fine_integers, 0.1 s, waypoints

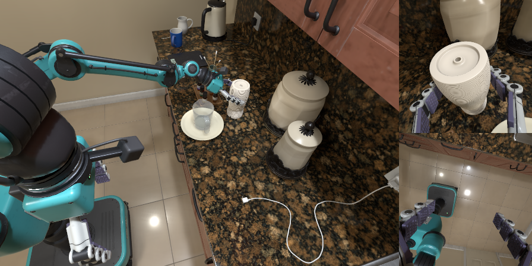R 484 -320 387, 0 0 -100, 0 -100 0, 116. L 982 174 121, 83 -27 -49, -31 -95 0, 84. Camera 600 -467 751, 18 59 -78, 96 -26 3
48423,-31991,38676,-31414,1,19,11600,98153,17432,12061,25470,-4009,14995,8358

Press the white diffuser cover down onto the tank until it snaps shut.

48409,-32026,38673,-31419,-3,-1,11599,98158,17429,11414,25488,-4033,14999,7387
